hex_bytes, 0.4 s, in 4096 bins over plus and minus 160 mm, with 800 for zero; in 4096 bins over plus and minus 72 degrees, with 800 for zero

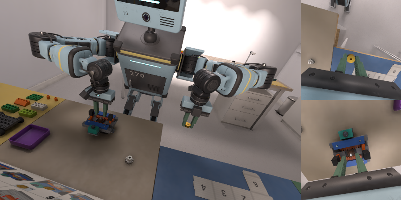R -158 417 507, 0 100 -1, -98 0 18, 28. L 230 373 456, 0 100 1, 99 0 -16, 23. Base. Camera 514, 9 52 85, 99 -17 0

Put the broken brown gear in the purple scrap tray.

8007FF95B800800800BEF800800800800800800FF8800800800
